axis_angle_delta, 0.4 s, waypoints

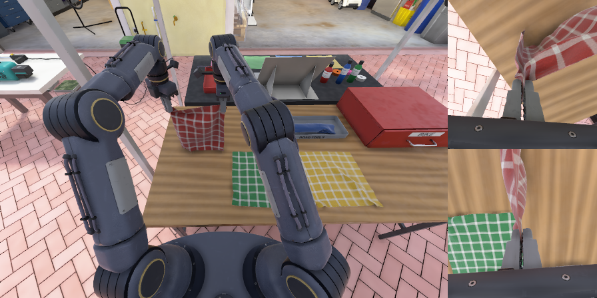R 596 2 268, 0 0 -100, 100 0 0, 2. L 594 224 268, 0 0 -100, -57 -82 0, 3. Base. Head 0 52. Camera 50 1 693, 62 0 -79, 0 -100 0

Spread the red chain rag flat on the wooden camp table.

right position: -4.0 0.0 -3.0; rotation: 0.71 -0.55 0.44 0.6; gripper: 0.0
left position: -4.0 0.0 -3.0; rotation: 0.31 0.93 0.22 0.7; gripper: 0.0
base: 0.0 0.0 0.0
